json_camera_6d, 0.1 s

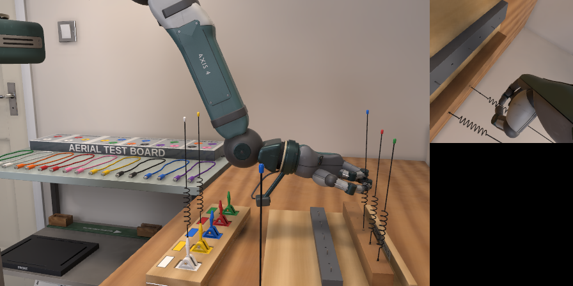R 274 81 743, 69 36 -63, 71 -13 70, 0, tips 18 34 106, 19 54 108, 7 44 65. Base. Camera 342, -1 -98 -19
{"arm": {"position": [0.274, 0.081, 0.743], "rotation": [-0.162, 0.925, 0.344, 0.706, -0.135, 0.695], "gripper": 0.000, "thumb": [0.018, 0.034, 0.106], "index": [0.019, 0.054, 0.108], "middle": [0.007, 0.044, 0.065]}, "base": [0.000, 0.000, 0.000]}

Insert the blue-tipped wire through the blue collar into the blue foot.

{"arm": {"position": [0.274, 0.074, 0.741], "rotation": [-0.162, 0.925, 0.344, 0.705, -0.135, 0.697], "gripper": 0.001, "thumb": [0.018, 0.038, 0.104], "index": [0.020, 0.049, 0.105], "middle": [0.007, 0.044, 0.064]}, "base": [0.000, 0.000, 0.000]}
